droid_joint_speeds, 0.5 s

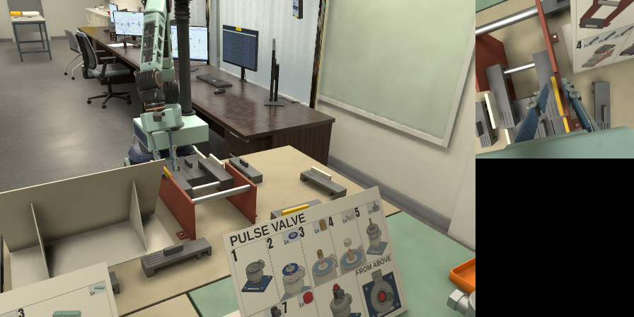R joints 11 6 -15 130 23 31 -45, 425 -138 1002, 31 4 -95, 1 -100 -3, 34. Torso joints 365. Base. Camera 1519 -496 1557, -79 45 -42, 49 87 2

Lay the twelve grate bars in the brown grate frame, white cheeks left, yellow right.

[0.13, -0.16, -0.17, -0.13, -0.21, 0.33, 0.07, 0.75, 0.000, 0.000, 0.000, 0.000]
